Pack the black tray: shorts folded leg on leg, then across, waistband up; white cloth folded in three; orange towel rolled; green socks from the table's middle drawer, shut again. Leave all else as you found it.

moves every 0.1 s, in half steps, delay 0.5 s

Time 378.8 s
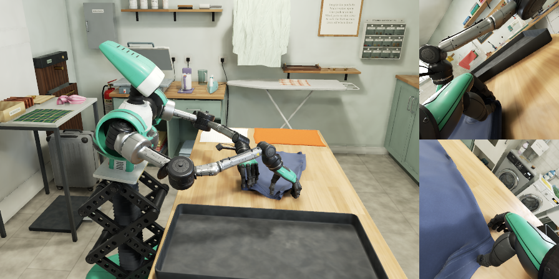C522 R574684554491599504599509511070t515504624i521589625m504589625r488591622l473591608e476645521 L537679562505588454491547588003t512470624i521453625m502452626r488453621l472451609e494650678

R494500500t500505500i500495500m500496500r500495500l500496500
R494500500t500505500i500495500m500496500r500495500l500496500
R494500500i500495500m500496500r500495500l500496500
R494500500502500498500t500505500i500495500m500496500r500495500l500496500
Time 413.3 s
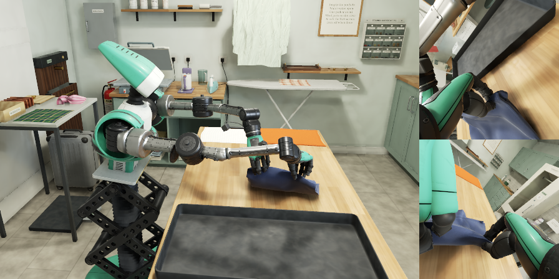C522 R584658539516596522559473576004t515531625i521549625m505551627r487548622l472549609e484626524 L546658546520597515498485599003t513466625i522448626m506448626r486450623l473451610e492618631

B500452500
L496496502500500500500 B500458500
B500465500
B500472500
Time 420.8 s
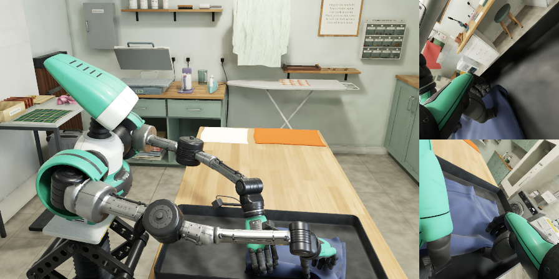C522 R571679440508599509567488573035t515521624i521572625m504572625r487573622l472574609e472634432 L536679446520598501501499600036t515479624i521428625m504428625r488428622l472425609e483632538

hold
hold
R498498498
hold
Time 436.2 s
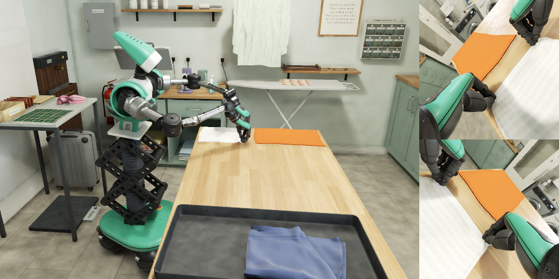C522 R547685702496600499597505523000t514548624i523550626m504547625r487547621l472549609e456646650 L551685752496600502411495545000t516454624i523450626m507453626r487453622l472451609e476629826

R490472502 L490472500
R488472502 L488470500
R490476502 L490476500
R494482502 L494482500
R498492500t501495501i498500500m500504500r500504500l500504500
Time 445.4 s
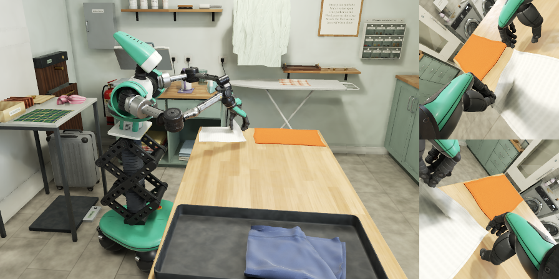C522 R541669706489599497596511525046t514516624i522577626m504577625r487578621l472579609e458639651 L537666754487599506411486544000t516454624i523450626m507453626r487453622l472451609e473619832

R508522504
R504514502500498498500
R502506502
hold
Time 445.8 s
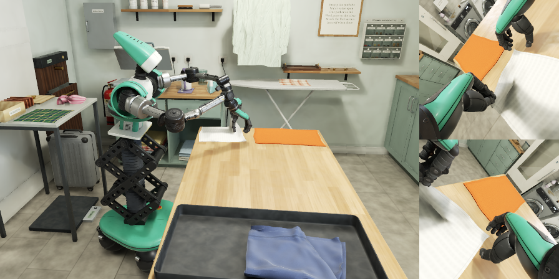C522 R544673708491600497596509526045t515517625i521577626m504577625r487578621l472579609e459641653 L537666754487599506411486544000t516454624i523450626m507453626r487453622l472451609e473619832

hold
hold
R500506500
R500512498
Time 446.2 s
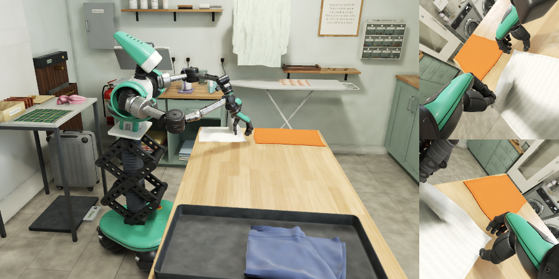C522 R546678708492600498596509527045t515517624i521577626m504577625r487578621l472579609e459642654 L537666754487599506411486544000t516454624i523450626m507453626r487453622l472451609e473619832

R498520500
R498522500
R498526500
R500524498e498504498
R500520500
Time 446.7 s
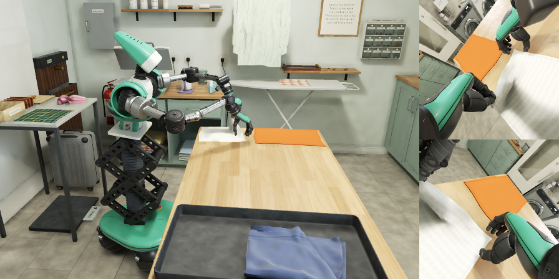C522 R546678708492600498596508527045t515517624i521577626m504577625r487578621l472579609e459643654 L537666754487599506411486544000t516454624i523450626m507453626r487453622l472451609e473619832

R500512500
R498512500i500501500 L500500500
hold
Ri500502500
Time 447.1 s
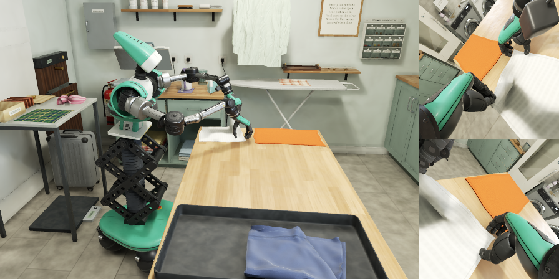C522 R546683708492600498596508527045t515517624i521577626m504577625r487578621l472579609e458644654 L537666754487599506411486544000t516454624i523450626m507453626r487453622l472451609e473619832

hold
Rm501501500
Rt500504500i500497501m500496500r500496500l501497500
R498510500498500504500t500505500m500495500r500495500l501496500
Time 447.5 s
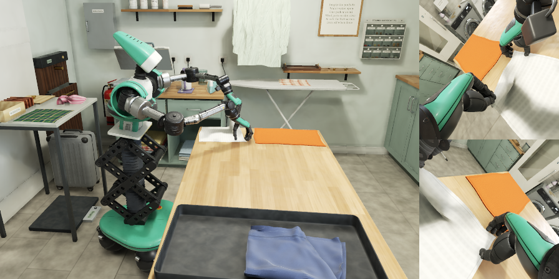C522 R546684708493600498596507527045t515517624i521576625m504577625r487578621l472579609e458645654 L537666754487599506411486544000t516454624i523450626m507453626r487453622l472451609e473619832

Rt500505500i500496500r500495500l500496500
R498510498498500506500t500504500i500494500m500495500r500495500l500496500
Rt500504500m500495500r500495500l500496500
Rt500504500m500495500r500495500l500496500
R496512498498500506500t500504500i500493500m500495500r500495500l500496500
Rt500504500m500495500r500495500l500495500
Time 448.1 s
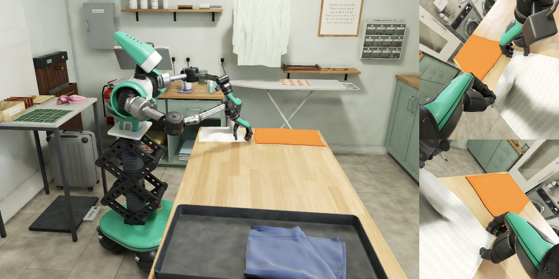C522 R546684709493600498596507527038t515520624i521575626m504573625r487574621l473576609e458644654 L537666754487599506411486544000t516454624i523450626m507453626r487453622l472451609e473619832

Rt500504500i500492499m500495500r500495500l500495500
R496512498496500506500t500504500i500491499m500495500r500495500l500494500
Rt500505500m500495500r500495500l500494500
R498510498498500506500i500495500m500495500r500495500l500494500
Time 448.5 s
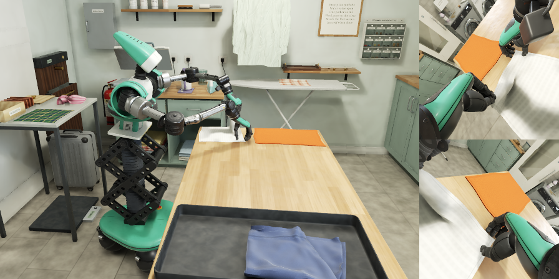C522 R546684709492600498596508527030t515525624i521573626m504567625r487568621l472571609e458644654 L537666754487599506411486544000t516454624i523450626m507453626r487453622l472451609e473619832

Rt499505500i500495500m500495500r500495500l500494500
R496510498498500506500t499505500i500495500m500495500r500495500l500494500
Rt500505500i500494500m500495500r500495500l500494500
Rt500505500i500495500m500495500r500495500l500494500
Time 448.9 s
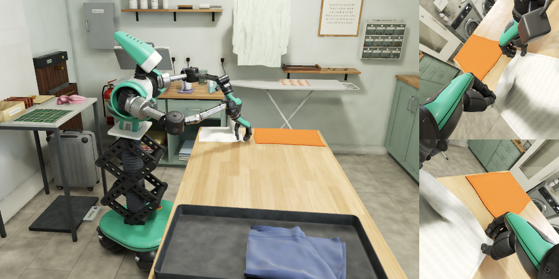C522 R546684709490599497596510526019t516529624i521566625m504561625r487561621l472565609e459644655 L537666754487599506411486544000t516454624i523450626m507453626r487453622l472451609e473619832

Rt500505500i500494500m500494500r500495500l500494500
Rt500505500i500494500m500494500r500495500l501495500
Rt500505500i500494500r500495500
Rt500506500i500494500
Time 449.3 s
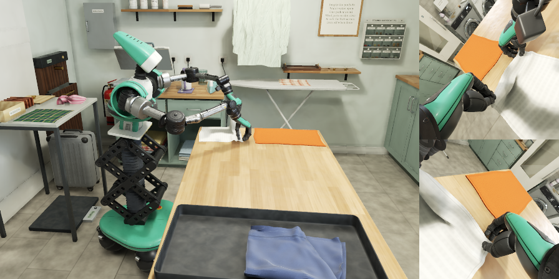C522 R546685708488599497596512526008t515535625i521561625m504555625r487555622l472557610e459644656 L537666754487599506411486544000t516454624i523450626m507453626r487453622l472451609e473619832

Rt500506499i500493498
Rt500505498i500496498m500498498
R498508500t502518493i499490496m501495497
Rt504529486i499486493m501492495
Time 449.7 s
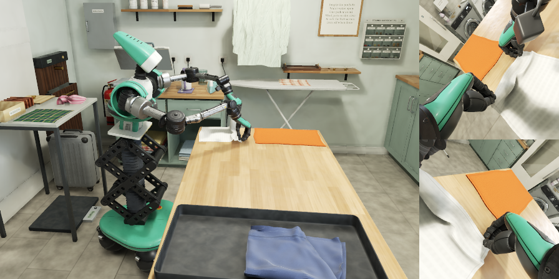C522 R546685708488599497596513526000t515540625i521554626m504548626r487549622l472550610e459644656 L537666754487599506411486544000t516454624i523450626m507453626r487453622l472451609e473619832

Rt505535482i498483492m501491495
hold
hold
Rt506530484
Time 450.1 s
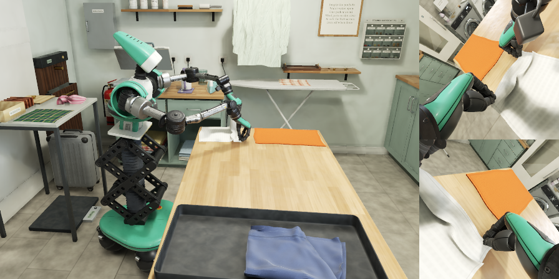C522 R546685708487599497596513526000t514541625i521550625m504547625r487547622l473549610e459644656 L537666754487599506411486544000t516454624i523450626m507453626r487453622l472451609e473619832

R498502500i497484492
R498496500
R496484498
R494472496
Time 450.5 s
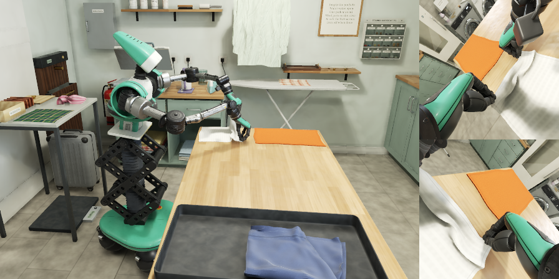C522 R546685708487599496596513526000t513546624i522548625m503545624r487546622l473549610e459644656 L537666754487599506411486544000t516454624i523450626m507453626r487453622l472451609e473619832

R490464496i498481491
R488466496
R486468496
R484470496
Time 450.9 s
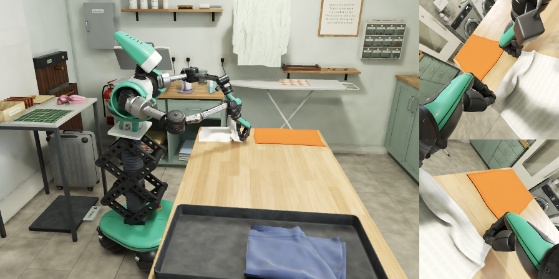C522 R545684708487599496595514526000t513547623i521551626m503545624r487546622l473549610e459643656 L537666754487599506411486544000t516454624i523450626m507453626r487453622l472451609e473619832

R480472496
R474474494t502496501i500499500m501505501r500504500l500504500
R474476494t501495501i501500500
R478482496i501500500m500505501
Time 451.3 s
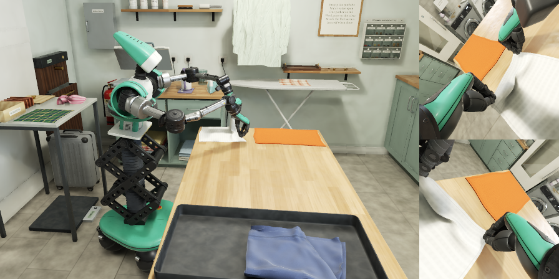C522 R544678707487599496596513526000t513547623i521551626m503545624r487546622l473549610e459642654 L537666754487599506411486544000t516454624i523450626m507453626r487453622l472451609e473619832

R484490498t500502499i500497499m500502501
R492496500t500502499i499498499
hold
hold
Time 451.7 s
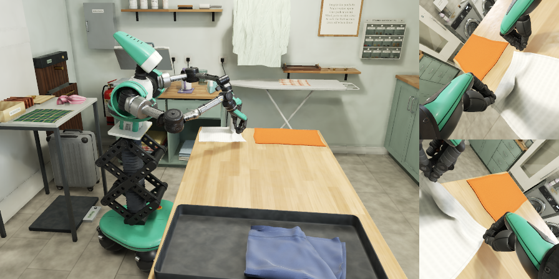C522 R539672706487599496596513526000t514544624i522552626m504548624r487549622l473552610e457640650 L537666754487599506411486544000t516454624i523450626m507453626r487453622l472451609e473619832

hold
Rt500503499
hold
hold
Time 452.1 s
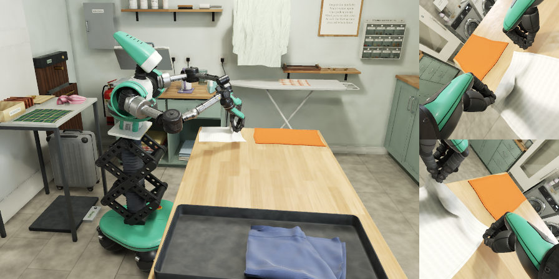C522 R537671706487599496596513526000t514543624i522552626m503550626r487550622l473553610e456640649 L537666754487599506411486544000t516454624i523450626m507453626r487453622l472451609e473619832

Ri500497499m500499499
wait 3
R500502500
R502502502500500498500t500498500i500503501m500504501r500505501l499504500
R504504502502500496500t500483501i502515502m500516502r500518501l496516502
R504506504502502494500t500471501i501527501m500526501r499528500l498525501
R504508502502502494500t501471500i500528500m501526500r501522500l501525499
R504508504i498515498m501516498r501511499
R504506504500500496500i498507498m500508499r501507499l502508498
R504506504502502494500t500498500
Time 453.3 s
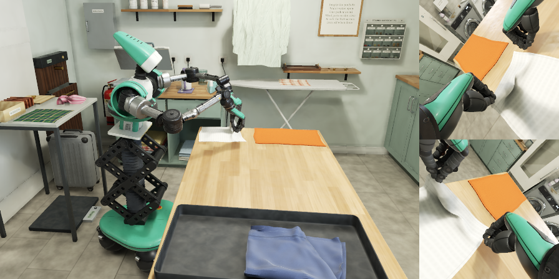C522 R537671706488599496596513526000t514542624i522553626m503552625r487553622l472555610e456640649 L537666754487599506411486544000t516454624i523450626m507453626r487453622l472451609e473619832

R504506502502502494500i499501499l500501500e496500492
R504508502502502494500m500501500
R506506502502500494500
R504508504502500494500
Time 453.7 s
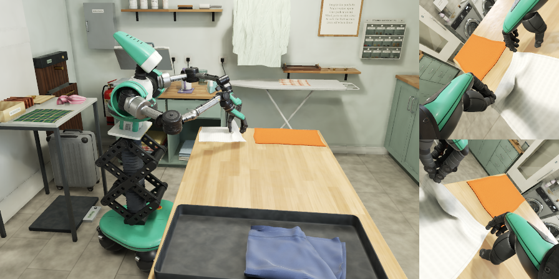C522 R538673707491600498596510526053t515512624i522581626m504580625r488578622l472583610e456641649 L537666754487599506411486544000t516454624i523450626m507453626r487453622l472451609e473619832

R504506504502502494500
R504508504500502494500
R506506504500502494500
R504506504502500496500
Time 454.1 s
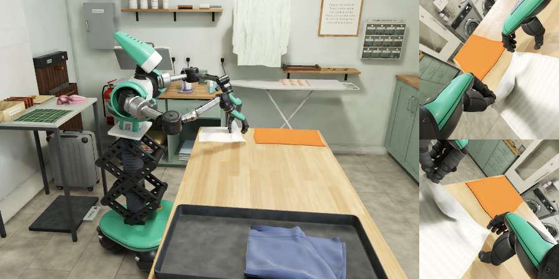C522 R539674708495600499597505525056t514511624i521582625m504582625r488582622l472585609e455642648 L537666754487599506411486544000t516454624i523450626m507453626r487453622l472451609e473619832

R502504502502500496500
R502504500
hold
hold
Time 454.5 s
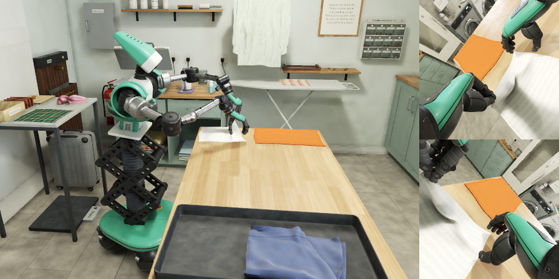C522 R540676708499600499597501524056t514511624i521582625m504582625r488583622l472584609e455643648 L537666754487599506411486544000t516454624i523450626m507453626r487453622l472451609e473619832

hold
R500504500
R500512500
R500520500
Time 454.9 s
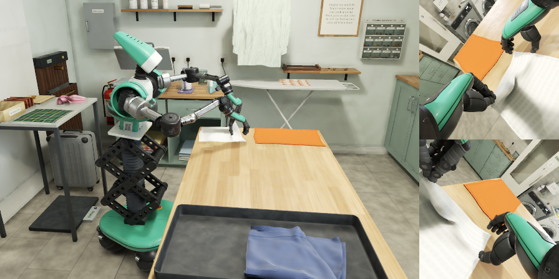C522 R541677709501600500597499524056t514511624i521582625m504582625r488583622l472584609e454644647 L537666754487599506411486544000t516454624i523450626m507453626r487453622l472451609e473619832

R500526500
R498528500
R498528502
R500522500
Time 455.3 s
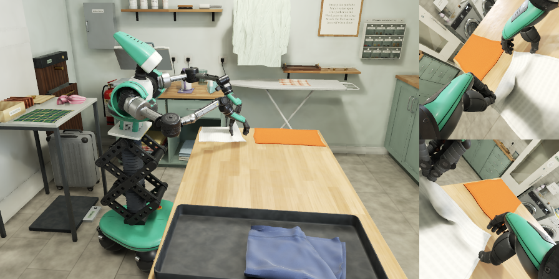C522 R541678709501600500597499524056t514511624i521582625m504582625r488583622l472584609e454644647 L537666754487599506411486544000t516454624i523450626m507453626r487453622l472451609e473619832

R500514500
R500506500
Rt500501500
Rt501501500
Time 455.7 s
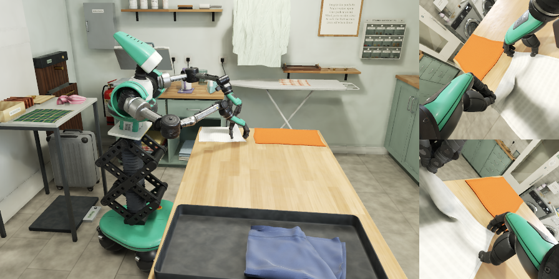C522 R541684709501600500597499524056t514511624i521582625m504582625r488583622l472584609e453647648 L537666754487599506411486544000t516454624i523450626m507453626r487453622l472451609e473619832

hold
hold
Rt501506500i500494500m500494500r500494500l500495500
Rt500512500i500489500m500489500r500489500l500489500
Ri500488500m500488500r500488500l500489500
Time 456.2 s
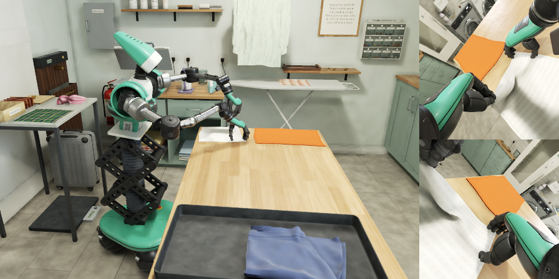C522 R541685709501600500597499524056t515511624i521582625m504582625r488583622l472584609e453647648 L537666754487599506411486544000t516454624i523450626m507453626r487453622l472451609e473619832

Rt500511500i500489500m500488500r500488500l500489500
Rt501510500i500496500m500495500r500495500l500496500
Rt501509500i500496500m500495500r500495500l500495500
Rt501505499r500495500l500494500
Rt502516495i500490498m501493498r500493500l500492500
Rt503527491i500484496m501490497r500494500l500493500
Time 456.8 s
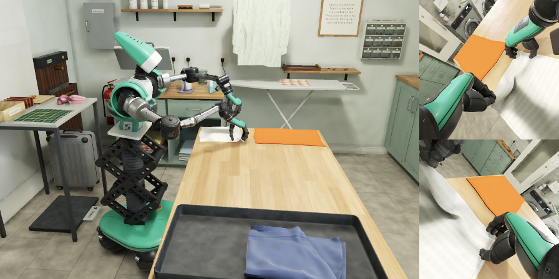C522 R541685709501600500597499524037t514519624i521571625m504571625r488571622l472573609e453647648 L537666754487599506411486544000t516454624i523450626m507453626r487453622l472451609e473619832

Rt502523492
Rt501510497i500493498r500496500l501497500
R498502500t500502500i500496499m500498500r500496500l501496500
Rt500498501i500497500m500500501r500496500
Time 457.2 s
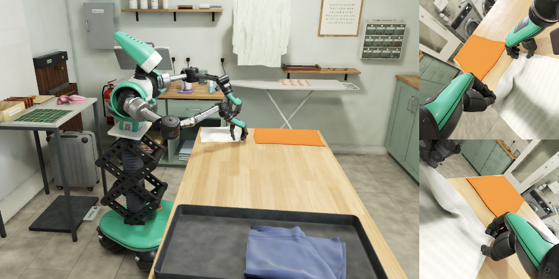C522 R541685709501600500597499524024t515526624i521565625m504565625r488564622l472566610e453647648 L537666754487599506411486544000t516454624i523450626m507453626r487453622l472451609e473619832

Rt500496502i500498500r500497500l500497500
Rt500495502i500499500m500500501r500497500l500497500
Rt499495502i500500501
Rt499495502i500501501
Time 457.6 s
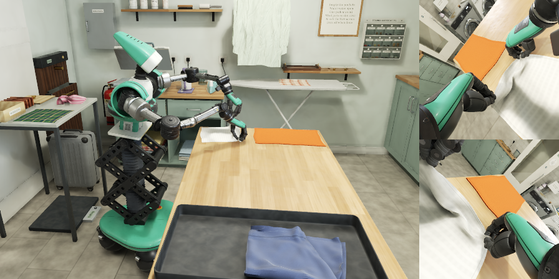C522 R541685709502600500597498524000t516542620i521557623m505556623r488558622l472560610e453648648 L537666754487599506411486544000t516454624i523450626m507453626r487453622l472451609e473619832

Rt499495502m500500501r500499500
Rr500499500l500499500
Ri500501501
Rr500499500l500499500
Rr500499500l500499500
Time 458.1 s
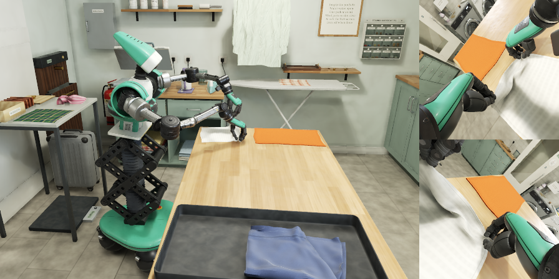C522 R542685709502600500597498524003t516537622i521555624m505556624r488553622l473555610e453648648 L537666754487599506411486544000t516454624i523450626m507453626r487453622l472451609e473619832

hold
Rt500500501i500499500m500499500r500499500l500499500
Rt501509497i500494498m500496499
Rt502520492i499489495m500493497r500499500
Rt503527487i499485493m500491496r500498500l500499500
Rm500493497
hold
Rt503524488l500499500
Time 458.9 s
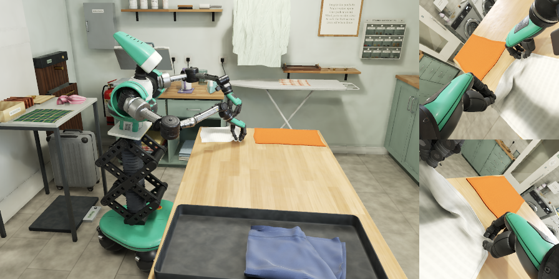C522 R541685709502600500597498524002t515537623i521554625m505554624r488551622l473553610e453647648 L537666754487599506411486544000t516454624i523450626m507453626r487453622l472451609e473619832

Rt503525488i497485494m501494498r500499500l500498500
hold
R500504500500500500500
Rt502526488i496484494m500493497r500499500l500499500
hold
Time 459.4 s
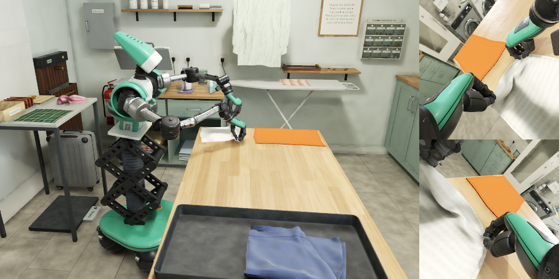C522 R541685709502600500597498524000t516541622i523552624m505550624r488548622l472551610e453648648 L537666754487599506411486544000t516454624i523450626m507453626r487453622l472451609e473619832

Rt503527487i496484493m500493497
Rt503528486m500492496
R498504500i497483492
R498496498498500502500 L504502500
R498486496498500504500 L506502498
R498474494500500506500 L506502498
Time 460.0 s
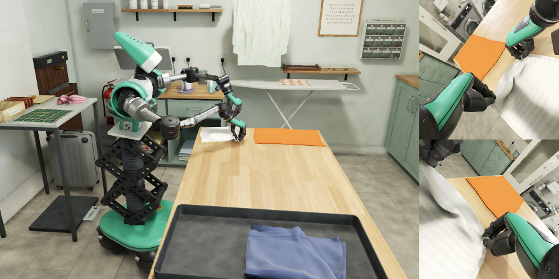C522 R542685709502600501597498524000t516540623i522551625m505549624r488547622l472549610e453648648 L537666754487599506411486544000t516454624i523450626m507453626r487453622l472451609e473619832

R498466492500500506500 L506502500
R496466492498500506500m501492496 L506502500
R494468492498500508500
R492468490498500510500 L504500500
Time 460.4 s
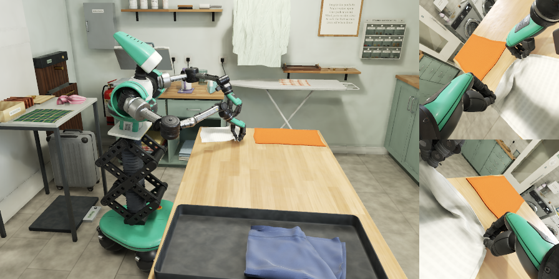C522 R541684709501600500597499524000t515540623i521552625m504549624r488547622l472549610e453647648 L537666754487599506411486544000t516454624i523450626m507453626r487453622l472451609e473619832

R488470488498500510500 L504500500
R484470490496500510500
R482472490496500510500 L502498498
R484480492498500508500
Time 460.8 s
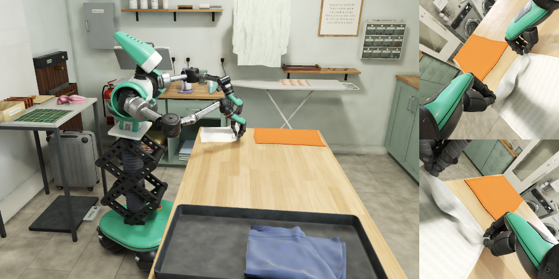C522 R540678707496600499597504524000t515541623i521552625m504549625r488547622l472549610e455644648 L539667754487599506411486544000t516454624i523450626m507453626r487453622l472451609e473619831

R488488492500500506500e500486494
R494494496
hold
hold
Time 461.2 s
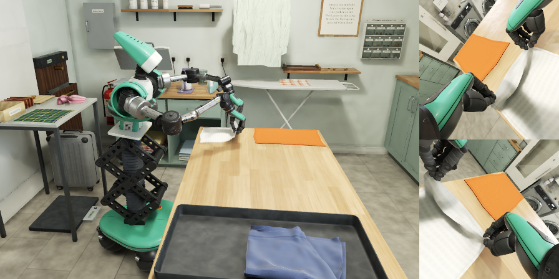C522 R537672705489599497597511523000t515541623i521552626m504549625r488547622l472549610e455641648 L539667754487599506411486544000t516454624i523450626m507453626r487453622l472451609e474619830

hold
hold
hold
R496498500500500494500 L494500500498500494500
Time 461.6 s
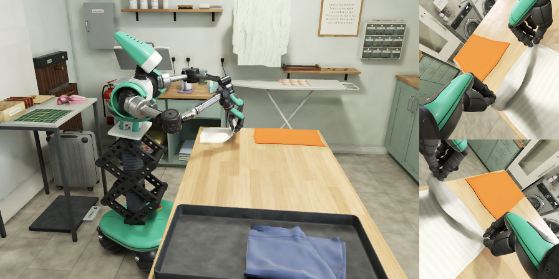C522 R536670704486599497596514523000t515541623i521552626m504549625r488547622l472549610e455639647 L539667754487599506411486544000t516454624i523450626m507453626r487453622l472451609e474619830

R490496500502500490500 L490498502496500490500
R484496498504500484500 L482498502492500484500
R480496498506500480500 L478496502490500482500
R480496498506500478500 L476496502490500480500
R480496500506500478500 L478496502490500480500
R480498500506500478500 L478500502490500478500e474504536
R478500498506500478500 L478500504490500478500
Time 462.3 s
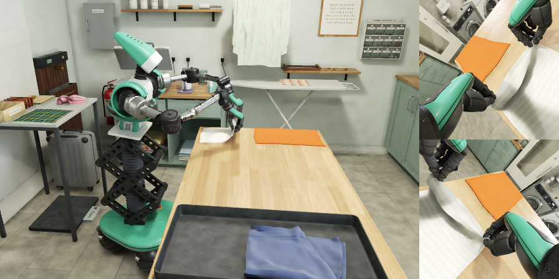C522 R535670704491600498597509523000t515541623i521552626m504549625r488547622l472549610e453640644 L539666754492600504411491544000t516454624i523450626m507453626r487453622l472451609e472620834

R478500498506500476500i498482492 L478498504490500480500
R478500498506500476500 L478500504490500480500
R480502498506500478500 L480500502490500480500
R480502498506500478500t504528486 L480502502488500478500
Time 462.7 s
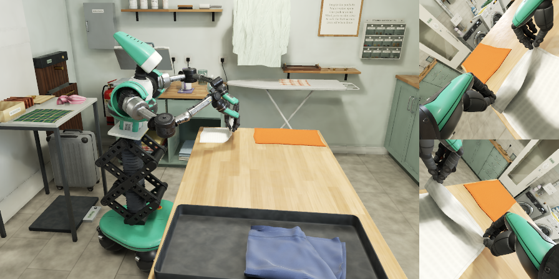C522 R532669704505600501597495523000t515541623i521552626m504549625r488547622l472549610e448642639 L535666754505600498411505544000t516454624i523450626m507453626r487453622l472451609e468621840

R480502498506500478500 L478504502488500478500
R478504498506500478500 L474504504490500480500
R476506500506500478500 L474506504490500480500
R474508500506500478500 L476508504490500480500
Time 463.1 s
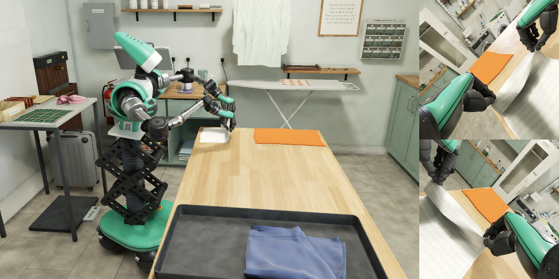C522 R528669704521598505595478523000t515541623i521552626m504549625r488547622l472549610e440645633 L531666754519598491413522543000t516454624i523450626m507453626r487453622l472451609e463623846

R476508500506500476500i498481491 L476512502490500478500
R478510498506500476500 L476512502490500478500
R480512498506500478500 L478514502490500478500
R482514498506500478500 L482514504490500480500
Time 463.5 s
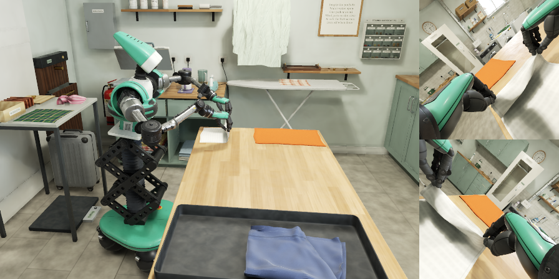C522 R524669704538592509589461521000t515541623i521552626m504549625r488547622l472549610e430648627 L527666755535592483418539541000t516454624i523450626m507453626r487453622l472451609e456628853

R486514498506500478500 L486516502490500480500
R490514500506500476500 L490516500490500478500
R496514498504500476500e476520502 L496518500488500478500
R500518498506500478500 L502522500488500478500
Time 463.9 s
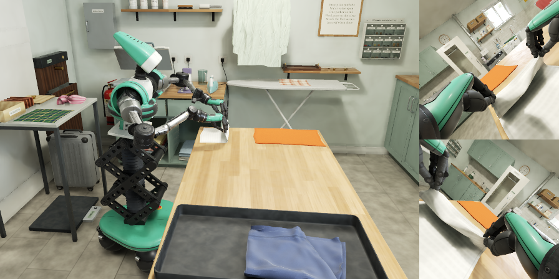C522 R520671704553584513582446519000t515541623i521552626m504549625r488547622l472549610e422651624 L522668755549584476425554537000t517454624i523450626m507453626r487453622l472451609e451633856

R506518498506500478500 L508524500490500478500e498524496
R508520498506500478500 L510524498490502480500
R508516498504500482500 L510520498492502484500
R506512498502500486500 L506516498494500488500
